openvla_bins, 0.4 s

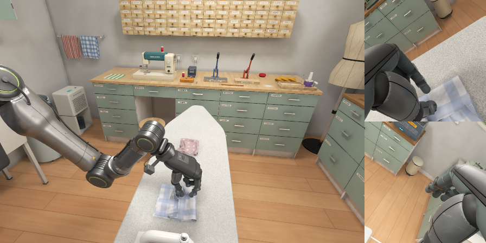R 52 -186 135, -1 88 48, 99 8 -11, 114, tips 18 -13 147, 25 124 148, 5 125 149, -15 125 145, -33 123 122. L 15 247 643, -1 88 48, -100 -3 3, 5, tips 18 -39 148, 19 -73 149, 8 -52 89, -12 -48 79, -26 -47 71. Camera 1469, 1 -88 -48

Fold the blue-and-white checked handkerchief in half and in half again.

128 128 128 128 128 128 255 128 128 128 128 128 128 128 128 128 128 128 128 128 128 128 128 143 133 130 122 143 12 128 128 128 128 128 128 128 128 128 128 128 128 128 128 128
